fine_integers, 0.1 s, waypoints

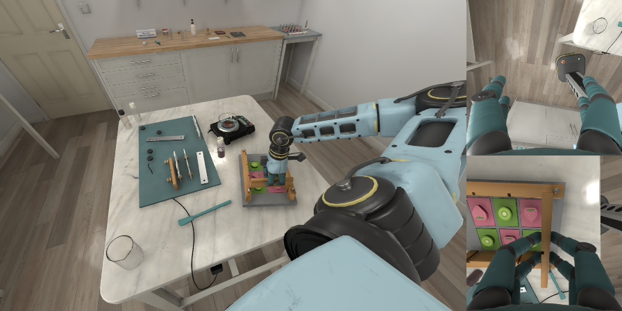R 312 -434 114, 0 0 -100, -78 62 0, 5, tips 19 -9 130, 19 13 131, -19 11 131, -19 -10 130. L 359 370 475, 0 0 -100, -19 -98 0, 112, tips 19 66 131, 19 -66 131, -19 -66 131, -19 66 131. Base. Head -43 46. Camera 110 -55 654, 51 -48 -71, -68 -73 0
31221,-43442,11355,13658,-28264,27,522,1872,-881,13044,1857,1261,13086,-1857,1137,13102,-1857,-1009,13042,35854,37029,47496,-31261,2994,-16,11170,1857,6609,13105,1857,-6607,13105,-1857,-6606,13105,-1857,6613,13102,0,0,0,-7501,7945

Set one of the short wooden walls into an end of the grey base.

31157,-43440,10915,13613,-28260,39,0,1806,1439,11695,1857,-2260,10726,-1857,-2385,10653,-1857,2201,10806,35928,37123,47471,-31266,2748,-29,11170,1857,6609,13105,1857,-6607,13105,-1857,-6606,13105,-1857,6613,13102,-14,-65,4,-7451,7936
